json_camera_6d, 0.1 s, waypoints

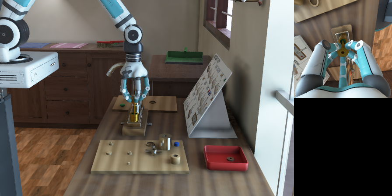R -51 -1 1366, 0 95 30, -35 -28 90, 26, tips 0 -21 146, 21 -6 147, 12 17 146, -13 17 146, -21 -7 146. Base. Camera 1352, 0 -95 -30
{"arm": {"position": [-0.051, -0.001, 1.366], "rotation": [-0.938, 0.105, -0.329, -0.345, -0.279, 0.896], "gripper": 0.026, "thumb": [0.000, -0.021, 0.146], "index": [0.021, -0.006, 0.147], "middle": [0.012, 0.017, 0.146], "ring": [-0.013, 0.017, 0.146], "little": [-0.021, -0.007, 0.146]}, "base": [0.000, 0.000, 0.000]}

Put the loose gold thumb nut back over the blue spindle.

{"arm": {"position": [-0.051, 0.005, 1.366], "rotation": [-0.939, 0.099, -0.330, -0.344, -0.281, 0.896], "gripper": 0.012, "thumb": [0.000, -0.008, 0.140], "index": [0.002, -0.002, 0.137], "middle": [0.002, 0.003, 0.137], "ring": [-0.002, 0.003, 0.137], "little": [-0.002, -0.004, 0.136]}, "base": [0.000, 0.000, 0.000]}
